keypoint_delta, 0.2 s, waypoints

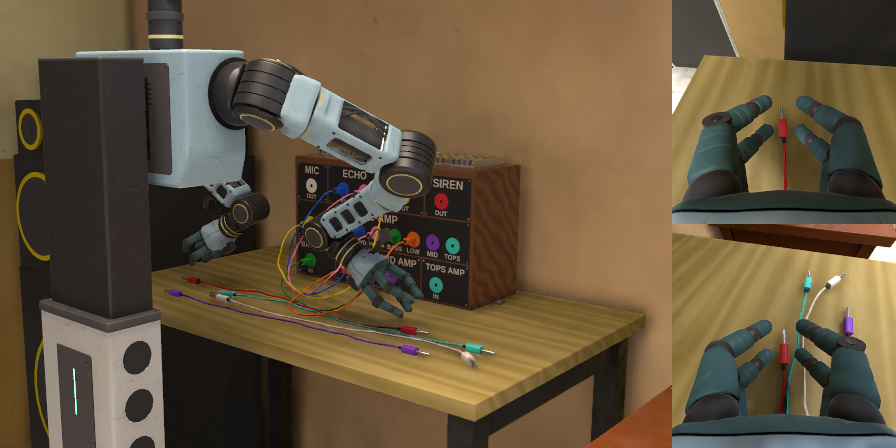R 137 448 1628, 73 57 -37, -46 0 -89, 24, tips 19 -20 131, 19 20 131, -19 20 131, -19 -21 131. L -334 436 2025, -64 56 52, 62 -2 78, 24, tips 19 20 132, 19 -20 131, -19 -20 131, -19 20 131. Base. Camera 511, 0 18 98, 100 0 0

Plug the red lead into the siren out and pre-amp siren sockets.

R500500500502500504498500496t500500500i500500500m500500500r500500500 L494511511490502488498500494t500500499m500500500r500500500
